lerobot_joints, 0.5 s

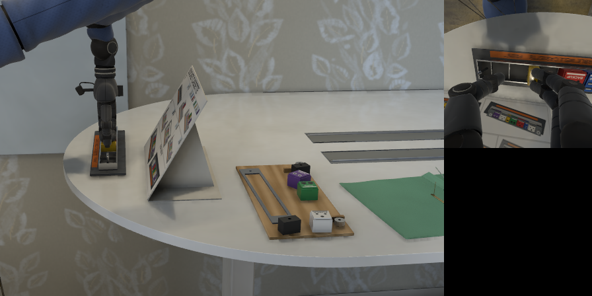R joints 111 2 -108 118 -69 14 130, 522 135 1125, -3 -8 -100, 29 95 -9, 52, tips 0 -38 176, 15 36 178, -15 36 178. Torso joints 853. Base. Camera 26 -1664 1728, 41 85 -32, 90 -43 2
{"j1.pos": 111.1, "j2.pos": 2.5, "j3.pos": -108.2, "j4.pos": 117.8, "j5.pos": -69.3, "j6.pos": 14.1, "j7.pos": 130.3, "grip.pos": 34, "thumb_x.pos": 0.0, "thumb_y.pos": -38.1, "thumb_z.pos": 176.3, "index_x.pos": 15.2, "index_y.pos": 36.0, "index_z.pos": 177.9, "middle_x.pos": -15.2, "middle_y.pos": 35.9, "middle_z.pos": 177.9, "t1.pos": 852.5, "forward.pos": 0.0, "left.pos": 0.0, "turn_left.pos": 0.0}

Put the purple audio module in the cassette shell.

{"j1.pos": 116.6, "j2.pos": 7.6, "j3.pos": -104.8, "j4.pos": 122.1, "j5.pos": -69.7, "j6.pos": 14.1, "j7.pos": 132.9, "grip.pos": 35, "thumb_x.pos": 0.0, "thumb_y.pos": -38.2, "thumb_z.pos": 176.3, "index_x.pos": 15.2, "index_y.pos": 36.7, "index_z.pos": 178.1, "middle_x.pos": -15.2, "middle_y.pos": 36.7, "middle_z.pos": 178.1, "t1.pos": 853.1, "forward.pos": 0.1, "left.pos": -0.1, "turn_left.pos": 0.0}
